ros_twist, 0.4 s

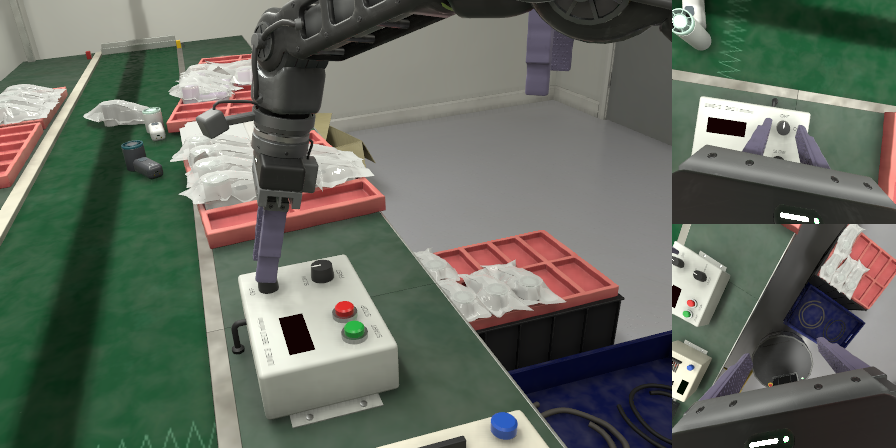R 446 -122 1048, 0 0 -100, 0 -100 0, 110. L 710 138 865, 18 16 -97, 66 -75 -1, 42. Camera 293 620 1227, 48 -75 -45, -86 -50 -8

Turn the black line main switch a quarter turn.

right_twist: {linear: {x: 0.000, y: 0.000, z: 0.000}, angular: {x: 0.00, y: 0.00, z: 0.00}}
right_gripper: {position: 0.110}
left_twist: {linear: {x: 0.001, y: 0.002, z: -0.046}, angular: {x: -0.01, y: -0.01, z: 0.00}}
left_gripper: {position: 0.042}
